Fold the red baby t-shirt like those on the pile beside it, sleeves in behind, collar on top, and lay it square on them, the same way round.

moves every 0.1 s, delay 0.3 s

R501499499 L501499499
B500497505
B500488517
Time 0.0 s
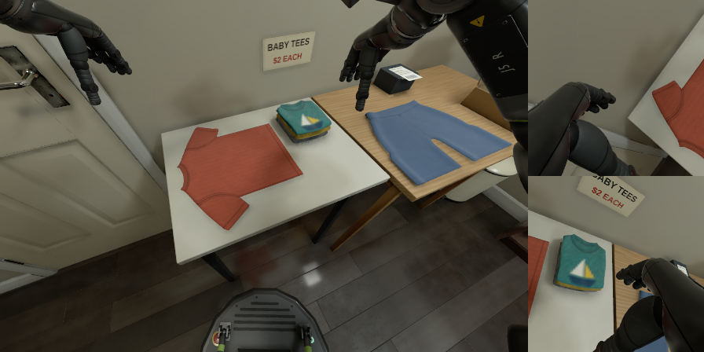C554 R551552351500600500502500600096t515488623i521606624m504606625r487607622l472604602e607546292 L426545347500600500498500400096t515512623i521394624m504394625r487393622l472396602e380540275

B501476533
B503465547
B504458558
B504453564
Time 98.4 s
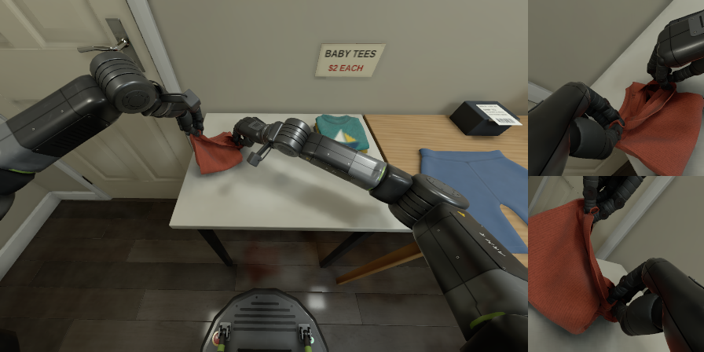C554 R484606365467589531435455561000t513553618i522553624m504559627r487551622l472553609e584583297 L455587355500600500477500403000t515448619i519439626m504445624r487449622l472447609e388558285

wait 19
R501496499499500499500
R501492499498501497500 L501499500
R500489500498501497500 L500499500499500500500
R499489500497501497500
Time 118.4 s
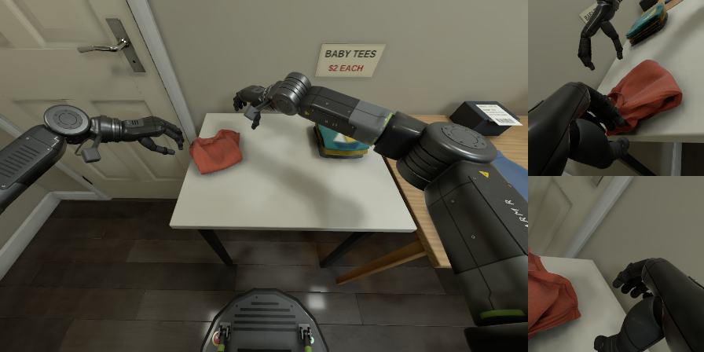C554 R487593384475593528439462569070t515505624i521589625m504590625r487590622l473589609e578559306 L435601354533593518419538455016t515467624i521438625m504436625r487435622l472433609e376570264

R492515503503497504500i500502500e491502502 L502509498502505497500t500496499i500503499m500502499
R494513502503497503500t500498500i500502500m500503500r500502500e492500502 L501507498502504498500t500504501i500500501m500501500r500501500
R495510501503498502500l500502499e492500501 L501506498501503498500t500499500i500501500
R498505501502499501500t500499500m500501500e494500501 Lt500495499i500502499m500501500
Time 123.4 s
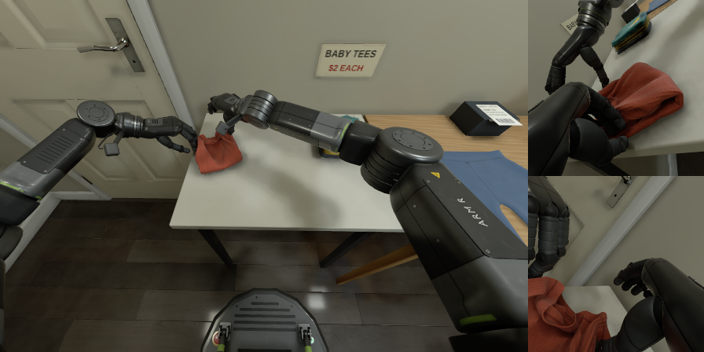C554 R467597383468589534439454564080t515499624i521594625m504594625r487595622l473593608e563562308 L443605360534593513413536467009t515465624i521441625m504441625r487441622l472439609e383573274

R497501498499500499500 L506497502499500506500
R497501498 L507497502498500506500
R497501498 L507497502498500506500
R498502498499500499500 L507498503498500506500
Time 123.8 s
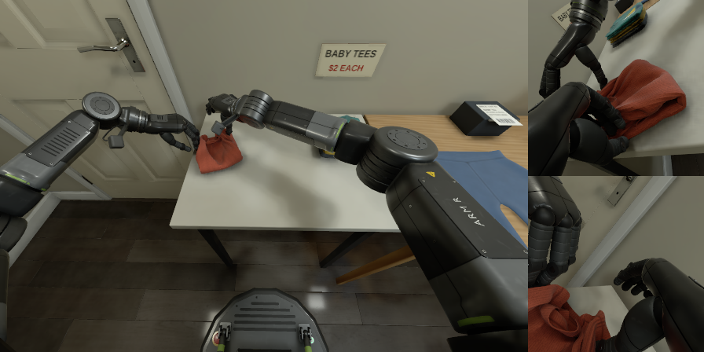C554 R465598383470590533439456565080t515499624i521594625m504594625r487595622l473593608e560562308 L445604361526596509410528466009t515465625i521441625m504441625r487441622l472439609e385571278

R498502498 L506499502498500506500
R498501498 L507499502498500505500
R498502498499501500500 L508499502498500505500
R498502498499501499500 L508501502498500506500
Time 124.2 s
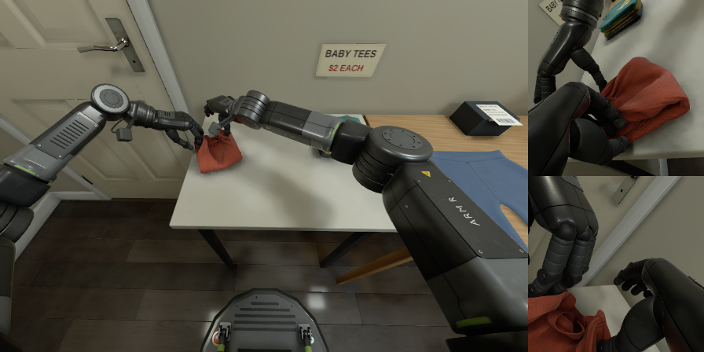C554 R463599383471591531438458566080t515499624i521594625m504594625r487595622l473593608e558561308 L447604362518598506408519465009t515465625i521441625m504441625r487441622l472439609e387569281

R498502498499500499500 L508502502498500506500
R499502498 L508503502498500506500
R499502499 L508503501498500505500
R500503499 L508504501499500505500
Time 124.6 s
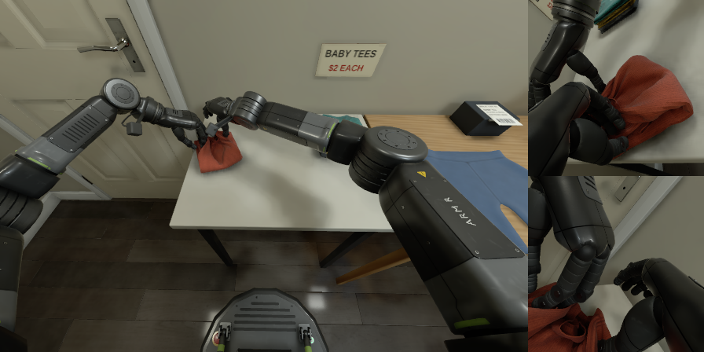C554 R462601382472591530438459567080t515499624i521594625m504594625r487595622l473593608e556562308 L449605363510599503407510465009t515465625i521441625m504441625r487441622l472439609e390568285

R500503498 L506504501499500505500
L504502500499500503500
hold
Rt500501500
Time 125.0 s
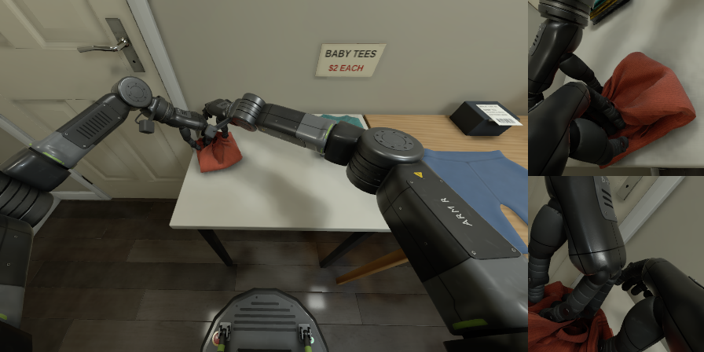C554 R462603382472591530438459567080t515499624i521594625m504594625r487595622l473593608e555562308 L452607364502600501407502465009t515465625i521441625m504441625r487441622l472439609e394567289

Lm500500501
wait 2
R502490500500500499500 L501496499m500499500e500496501
R503481500499501499500 L501493498r500499500l500499500
R503475500498501499500 L500490498
R506476498498501498500t500501500i500499500m500499500r500499500l499502499 L500488498t500501500m500499500
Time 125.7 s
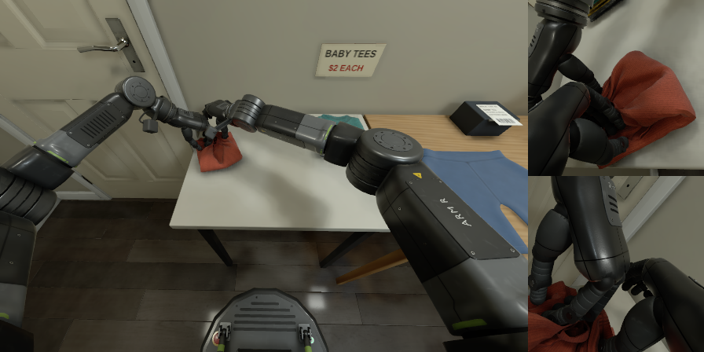C554 R461603382472591530438459567079t515500624i521594625m504594625r487595622l473593608e555562307 L452607364500600500407500464009t515465625i521441625m504442626r487441622l472439609e395566290

R510478494497502497500 L500486499
R514482490495503496500t500502500i500498500m500497500r500498500l499501500 L499486498i500499500m500499500r500499500
R521484483494503495500t500505501i500497501m500499500r500494500l500498501 L499485498
R528485476494503495500t500503500i500497500m500498500r500498500l500501500 L499484499t501502500i500498500m500498500r500498500l500498500
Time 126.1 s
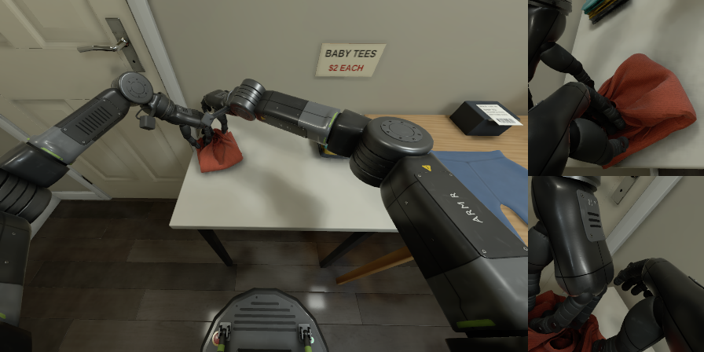C554 R463594382475593528438462569079t515500624i521594625m504594625r487595622l473593608e556556308 L452604364500600500407500464010t515465625i521441625m504441625r487440622l472438609e394564289

R533487471494504495500t500504500r500498500 L499484499t501503500i500497500m500498500r500497500l500497500
R535490468493504494500t500510500i500494500m500497500r500498500l500499500 L498485500500501501500i500498500r500498500l500498500
R533495469493504494500t500502500i500498500m500496500 L496485500500502502500t500505500i500496500m500496500r500496500l500496500
R530497470493504495500t500509500i500494500r500495500l500496501 L495485501499502502500t500502500i500498500m500498500r500498500l500498500
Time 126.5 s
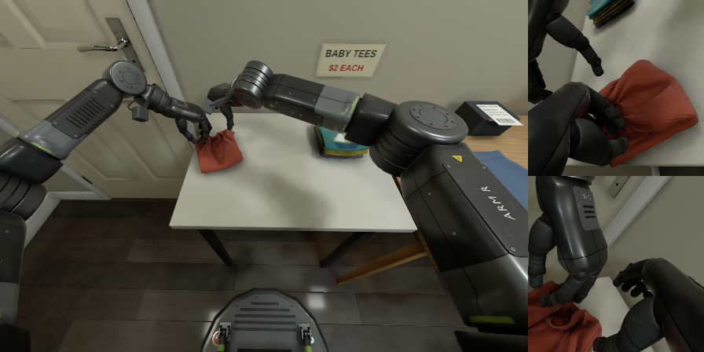C554 R471588376482596522439472574073t515504625i521591626m504592625r487590622l473591608e564550308 L451598364500600500407500464012t515466625i521440625m504439625r487439622l472437609e394562290

R527499470493503496500t500499500i500498500r500498500l499500500 L494486502499502501500t500506500i500494500m500494500r500494500l500494500
R525499471494503496500t500502500i500496500m500495500r500495500l499499499 L493486502500502501500t500502500i500498500m500498500r500498500l500498500
R523500471494504496500m500495500l499501499 L493487502500502502500t500506500i500494500m500494500r500494500l500494500
R521501472494504496500t500502500i500496500m500495500r500495500l499501499 L493488502t500501500i500499500m500499500r500499500l500499500
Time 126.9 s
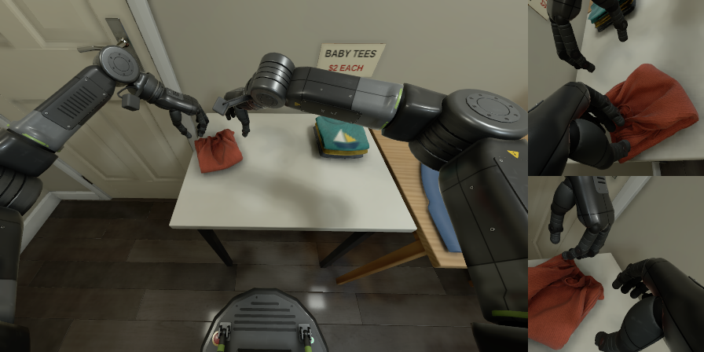C554 R485585363491599513442484580063t515509625i521587625m504588625r487588622l473587610e577545306 L449593364498600499406498466020t515471625i521436625m504436625r487435622l472433609e394559291

R519501474495503497500t500502500i500498500m500499500l499501498 L493489502500501501500t500506500i500494500m500494500r500494500l500494500
R516501476496502497500t500513499i500493500m500497500r500497500l499499498 L493491502499501501500t500502500i500499500m500499500r500499500l501499500
R513501479496502497500t499500500i500499500m500499500l500503498 L495492502499502501500t500505500i500495500m500495500r500495500l501495500
R511501484497502498500t500511498i500493499m500495499l500500499 L496493502500501501500
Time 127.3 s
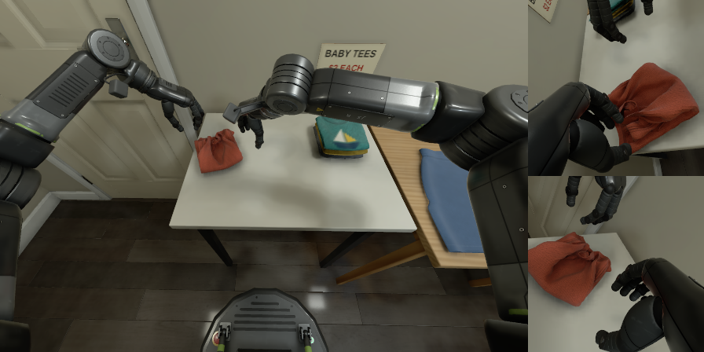C554 R495586350496600506446493584057t515511625i521582625m504584625r487583622l473582611e586542303 L446587366497600499405497469029t515475625i521431625m504431625r487430622l472428609e395556292

R506500491t500496500i500501500m500498500
R503499496
hold
hold
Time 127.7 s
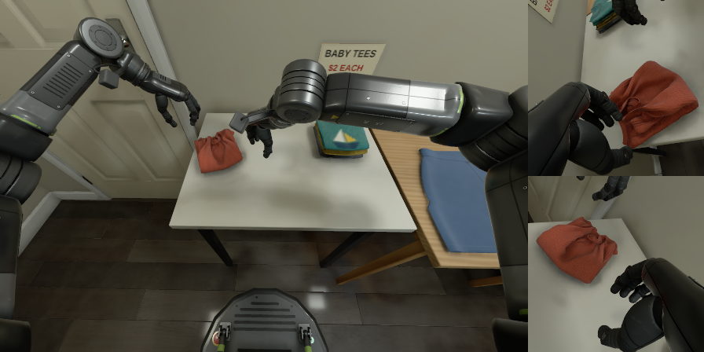C554 R500587342500600501449499586047t515517624i521578625m504581625r487580622l473584609e591541301 L443584367496600498405495471037t515479625i521427625m504427625r487426622l473424610e397555293

Ri500501500
Rt516505501i500511500m500504501r500501500
Rt542528493i502532495m500516502r499511501l499503500
Rt553551477i504547485m500549494r498533497l495515496
Rt538567460i505550474m500565479r496550486l491526489
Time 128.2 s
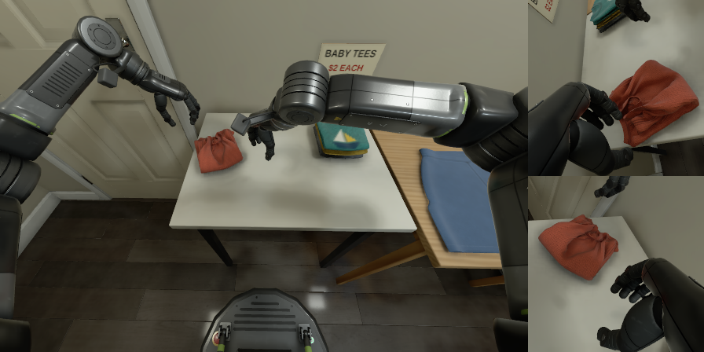C554 R501587341500600500449500586049t515515624i521579625m504580625r487580622l473582609e591541301 L443584367495600498405495471039t515480625i521426625m504426625r487425622l473423610e397554293

Rt505565454i504532479m500553476r497545482l490532481
Rt486545468i502515488r497534478l493524483
Rt485522485i501507493m500509491l496513489
Rt491507496l498507493
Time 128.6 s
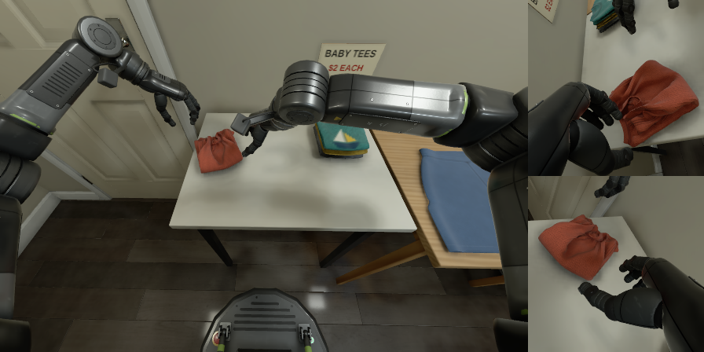C554 R501587341500600500449500586051t570559606i525625613m504625622r485611620l468596606e591541301 L443584367495600498405495471039t515480625i521426625m504426625r487425622l473423610e397554293

R500500500t495501501
R496502501502500501500t497501500
R492505503504501502500l500501499
R488507504505501503500
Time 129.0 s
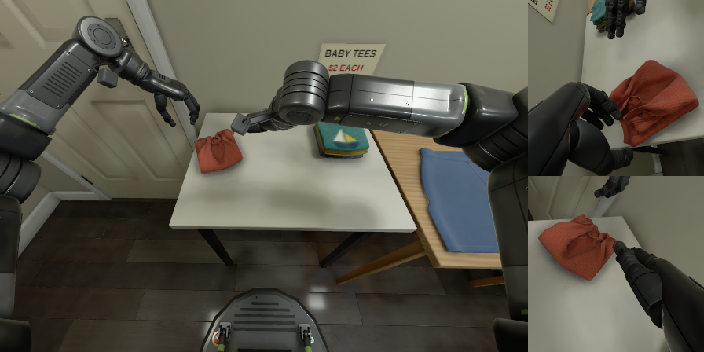C554 R501587341500600500449500586030t558603574i527643598m504653603r482645598l461620588e591541301 L443584367495600498405495471039t515480625i521426625m504426625r487425622l473423610e397554293

R486508505506501504500
R484509506507502504500
R483511507507502504500
R482512507508502505500
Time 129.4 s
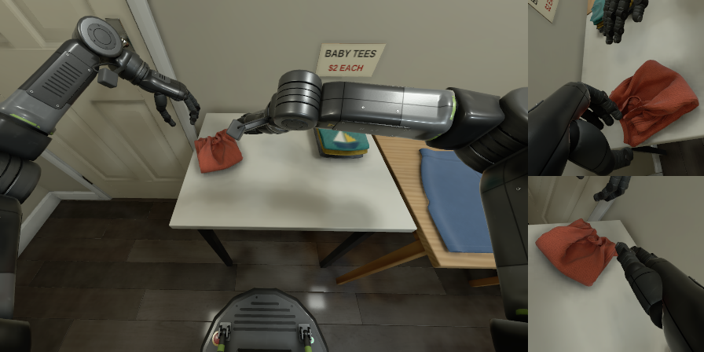C554 R498589343498600505450495586029t555604574i527643597m504653602r482645598l460623585e589543302 L443584367495600498405495471039t515480625i521426625m504426625r487425622l473423610e397554293

R482511508509502505500
R480513509510502505500
R480513510510502505500
R479513509511502506500
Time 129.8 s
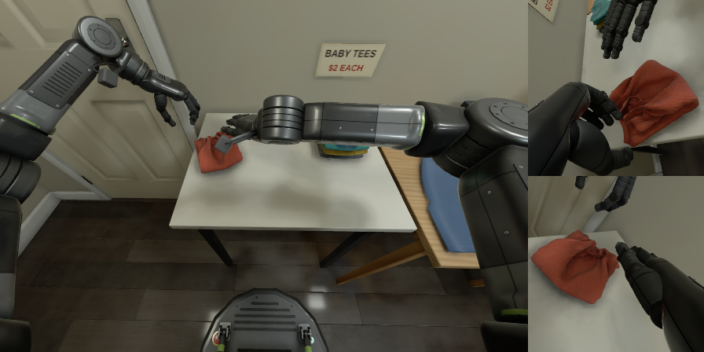C554 R490594346492599515453483586029t555604574i527643597m504653602r482645598l460623585e584548304 L443584367495600498405495471039t515480625i521426625m504426625r487425622l473423610e397554293

R479513510511503506500
R477514511509503505500
R476514513507502504500
R474514513506502503500e470506503
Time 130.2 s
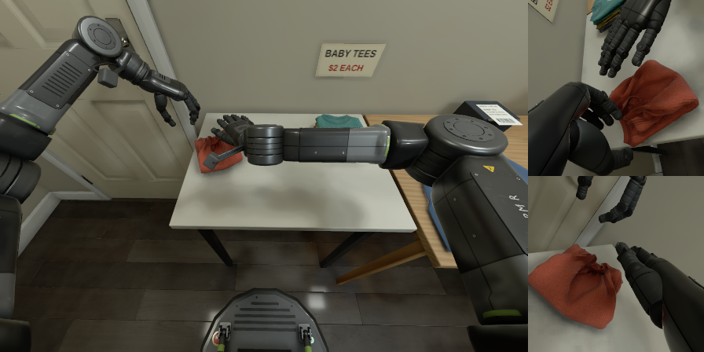C554 R481599352485594530457467584029t555604574i527643597m504653602r482645598l460623585e577556306 L443584367495600498405495471039t515480625i521426625m504426625r487425622l473423610e397554293

R474514513505502503500e463477506
R478512512505502502500e458455506
R485511510505502502500e457453501 Le500497501
R493510505504502502500e465465497
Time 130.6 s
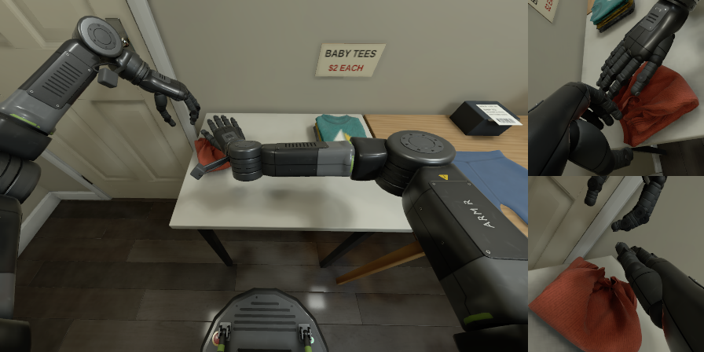C554 R470606357481590540462456581029t555604574i527643597m504653602r482645598l460623585e567563307 L443584367495600498405495471039t515480625i521426625m504426625r487425622l473423610e397554293

R499509502e475479496
R501510500e482489497
R501510499500501500500e484493497
R501509499e485494497
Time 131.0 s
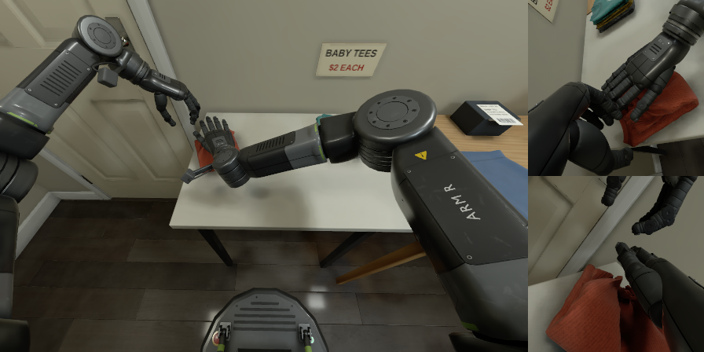C554 R463611362480586547466449579029t555604574i527643597m504653602r482645598l460623585e550545308 L443584367495600498405495471039t515480625i521426625m504426625r487425622l473423610e397553293

R501508498e486495497
R501508498e488497497
R501507499e488498497
R501507499e489499497
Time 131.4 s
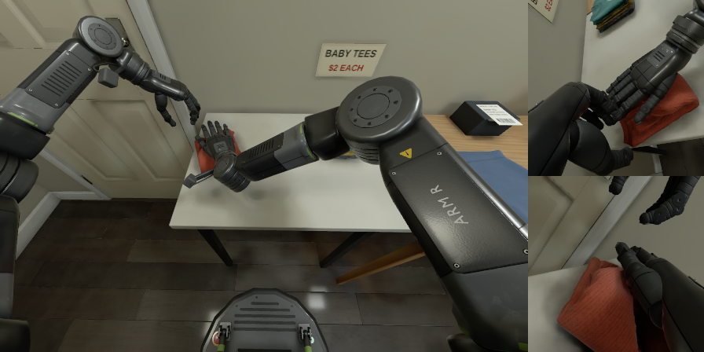C554 R462616362480586547467449579029t555604574i527643597m504653602r482645598l460623585e543541307 L443584367495600498405495471039t515480625i521426625m504426625r487425622l473423610e397553293

R501506500e490499497
R501504500e491498497
R501504499e492500498
R501504499e494501498
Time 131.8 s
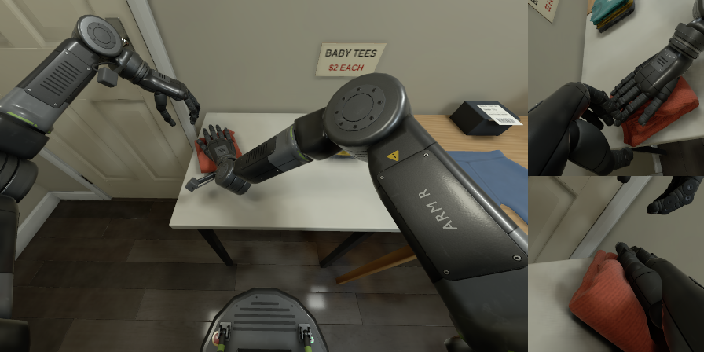C554 R463620362480586547467449579029t555604574i527643597m504653602r482645598l460623585e539540306 L443584367495600498405495471039t515480625i521426625m504426625r487425622l473423610e397553293

R500503498e494501498
hold
R501500499
Rt501500501
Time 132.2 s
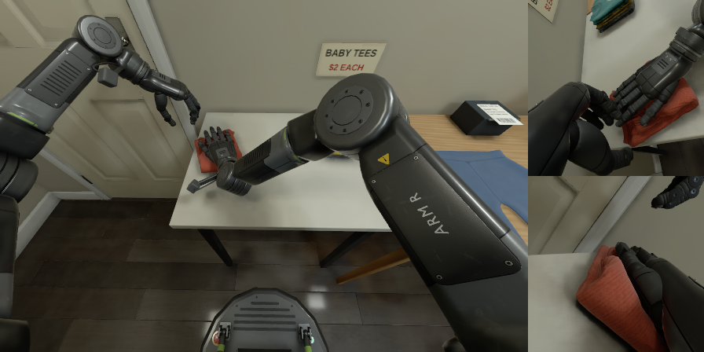C554 R463622363480586547467449579029t555604574i527643597m504653602r482645598l460623585e536539305 L443584367495600498405495471039t515480625i521426625m504426625r487425622l473423610e397553293

hold
hold
Rt501499500
Rt500501500
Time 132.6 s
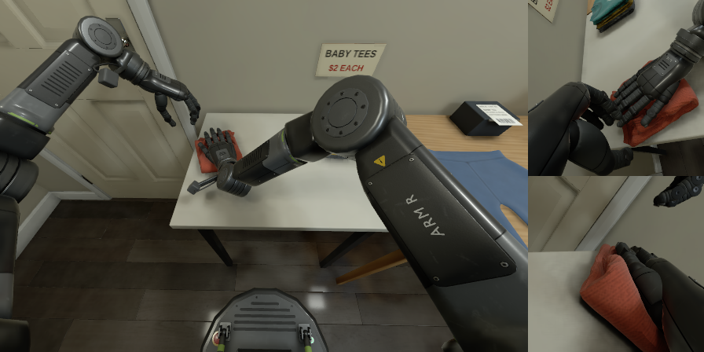C554 R463623362480586547467449579029t555604574i527643597m504653602r482645598l460623585e535539304 L443584367495600498405495471039t515480625i521426625m504426625r487425622l473423610e397554293

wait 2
R501500499
hold
R501501499e495501499
R501502499e494500498
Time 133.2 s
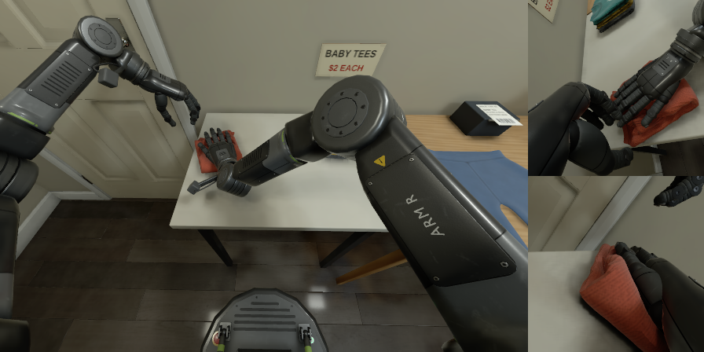C554 R463623362480586547467449579029t556604574i527643597m504653602r482645598l460623585e535539304 L443584367495600498405495471039t515480625i521426625m504426625r487425622l473423610e397553293

R500502499e495501498
R500502499e496503499
Rt500500501e497504500
hold
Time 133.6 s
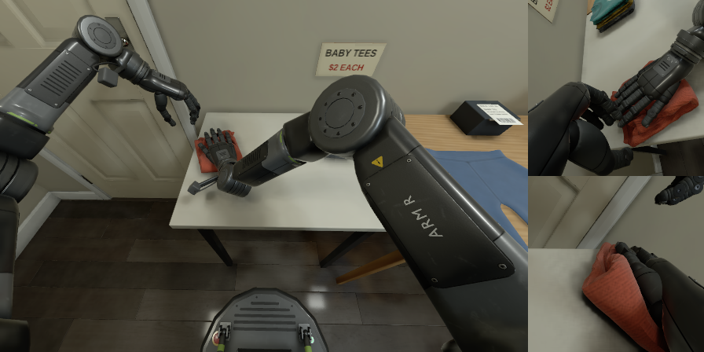C554 R463624362480586547467449579029t556604574i527643597m504653602r482645598l460623585e534539304 L443584367495600498405495471039t515480625i521426625m504426625r487425622l473423610e397553293

hold
Rt498501500
R501498499t496501500
R502491499e505497501
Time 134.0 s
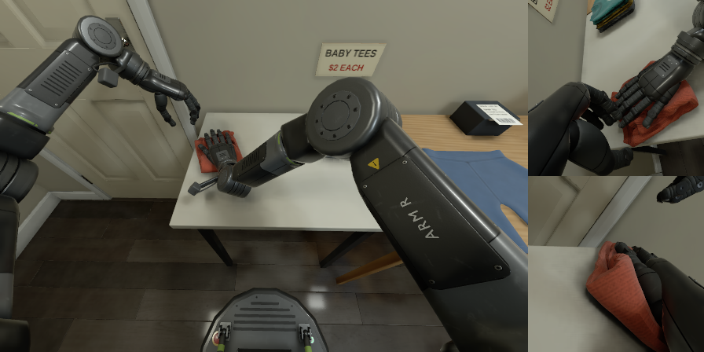C554 R462624362480586547467449579030t556604574i527643597m504653602r482645598l460623585e533539304 L443584367495600498405495471039t515480625i521426625m504426625r487425622l473423610e397553293

R502484499t499500501e512496503
R502478499t503499500e516495504
R502475497e517494504
R504471496499500500500e521492504
R507470495498500499500e525490503
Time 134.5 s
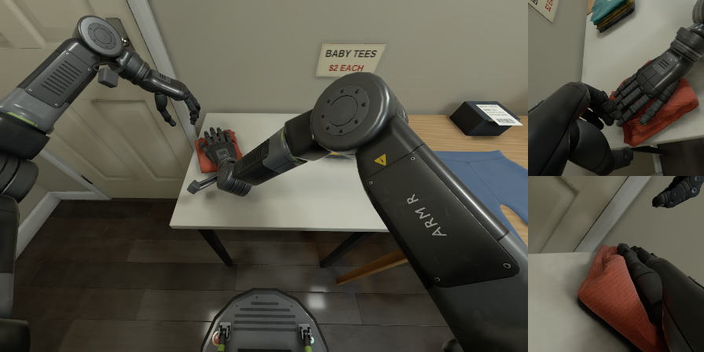C554 R463621362480586547467449579029t553605575i527643597m504653602r482645598l460623585e535538304 L443584367495600498405495471039t515480625i521426625m504426625r487425622l473423610e397553293

R513467492498500499500e530490503
R517467488497499499500e535489502
R523467485497500499500e540491501
R526469483497500499500e536485497
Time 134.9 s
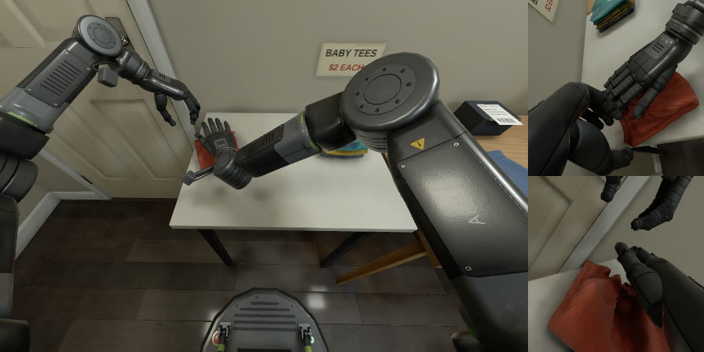C554 R464610361481587546467450580029t556604575i527643597m504653602r482645598l460623585e545534306 L443584367495600498405495471039t515480625i521426625m504426625r487425622l473423610e397553293

R528473482497500499500e531480494
R528476482497500499500
R529481482497500499500
R531479482497500499500
